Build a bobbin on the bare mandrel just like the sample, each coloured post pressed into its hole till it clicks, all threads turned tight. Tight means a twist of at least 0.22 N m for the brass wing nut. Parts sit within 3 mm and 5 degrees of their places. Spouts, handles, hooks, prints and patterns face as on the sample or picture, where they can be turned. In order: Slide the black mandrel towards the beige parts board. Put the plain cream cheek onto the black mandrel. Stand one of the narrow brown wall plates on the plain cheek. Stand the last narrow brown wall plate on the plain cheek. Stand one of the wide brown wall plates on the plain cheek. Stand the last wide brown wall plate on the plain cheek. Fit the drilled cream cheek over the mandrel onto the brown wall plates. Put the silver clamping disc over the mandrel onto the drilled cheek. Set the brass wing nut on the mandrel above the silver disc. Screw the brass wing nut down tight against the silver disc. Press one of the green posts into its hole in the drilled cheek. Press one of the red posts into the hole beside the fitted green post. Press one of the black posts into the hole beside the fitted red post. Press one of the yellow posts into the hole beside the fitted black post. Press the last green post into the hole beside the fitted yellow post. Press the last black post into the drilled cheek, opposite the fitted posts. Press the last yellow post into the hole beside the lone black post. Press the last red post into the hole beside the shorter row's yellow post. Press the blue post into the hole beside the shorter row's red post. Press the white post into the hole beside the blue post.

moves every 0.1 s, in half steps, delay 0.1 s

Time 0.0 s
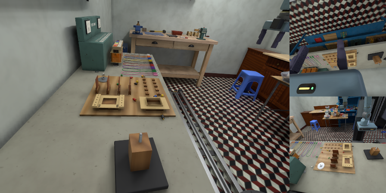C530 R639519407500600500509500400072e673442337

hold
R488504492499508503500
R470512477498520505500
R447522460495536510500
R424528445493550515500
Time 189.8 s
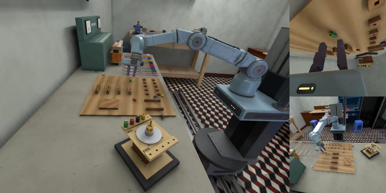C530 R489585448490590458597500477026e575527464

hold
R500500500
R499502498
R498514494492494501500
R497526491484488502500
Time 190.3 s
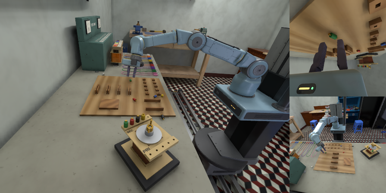C530 R489585447490590457598501478026e575527464

R498528494486492503500
R499522496
R502512499
R500506500
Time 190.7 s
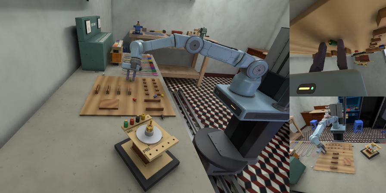C530 R489591446491586450599501483026e574532467

R500502500
hold
R500502500500500500474
hold
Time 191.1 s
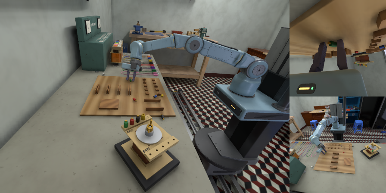C530 R489591446491586450598501483026e574532467

hold
hold
hold
hold
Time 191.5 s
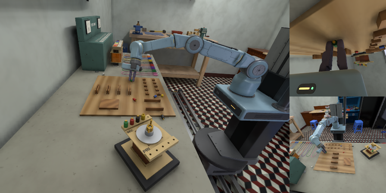C530 R489591446491586450598501483011e574532467

hold
hold
R500484496501498502500
R501466487502494506500
R505462462504484518500
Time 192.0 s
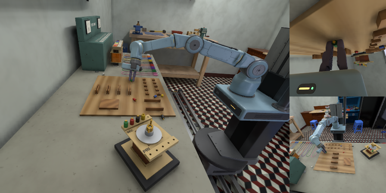C530 R489590446491586450599501483010e574531467

R510472434507474531500
R517474408512462545500
R520470388518454553500
R522468381521452556500
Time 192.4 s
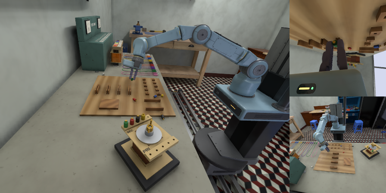C530 R491583433481586452597524503010e579516461

R521468379523452557500
R520470382527454556500
R521468377532454557500
R519468380534456556500
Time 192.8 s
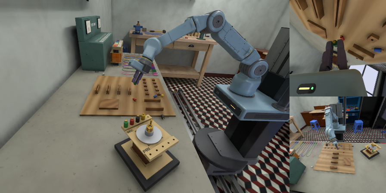C530 R496576406461581457571556543010e587501451

R520466382535458555500
R522468381538460552500
R522468381542460550500
R519468380545462552500
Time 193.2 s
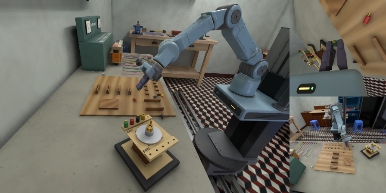C530 R501569379442572462525560576010e595495432

R520466382547466551500
R522466381548468548500e567526375
R521466385549470546500e565538386
R515476409542478538500
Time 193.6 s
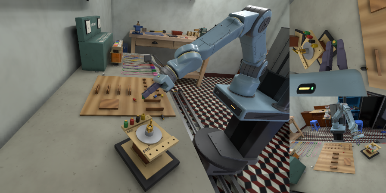C530 R506562352427560468483530594010e608498405

R514484429530484529500
R508504463517490517500
R503520486507496506500
R499518496503500501500
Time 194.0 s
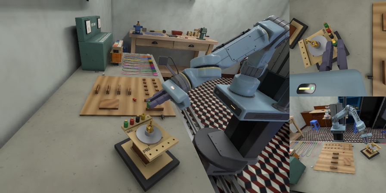C530 R509559337418550470467502594010e617506390

R499508498
hold
hold
R503512501
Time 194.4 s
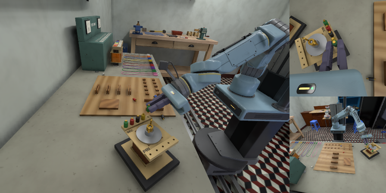C530 R509561336418550471467500594010e618508388

R504522500501500502500
R502522499
R500514500
hold
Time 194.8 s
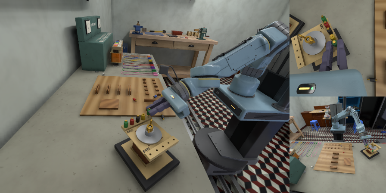C530 R509564336418549471466500594010e619510386

R500502500
hold
hold
hold
hold
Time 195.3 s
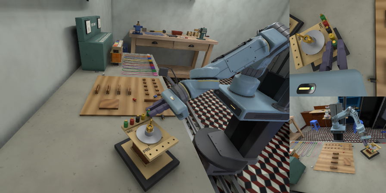C530 R509565336418549471467500594010e619511386

hold
R499498498
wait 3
R500502500
R500508500
R500512500
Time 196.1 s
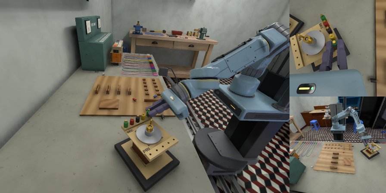C530 R509565336418549471467500594010e618511386

R500512500
R502512499
R502516499
R502522499
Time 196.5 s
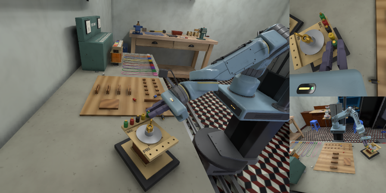C530 R509567336417548471467500594010e619512385

R500526500
R500532500
R500536500
R500536500502500495510
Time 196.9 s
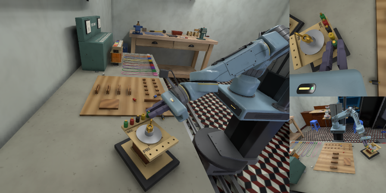C530 R509567336417547470466500594010e620513384

R497504499500500500506
hold
hold
hold
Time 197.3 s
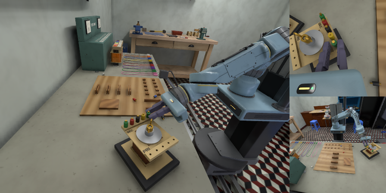C530 R509567336416546470467501594017e620514383

hold
hold
R500480500499500498500
R501464504498502494500
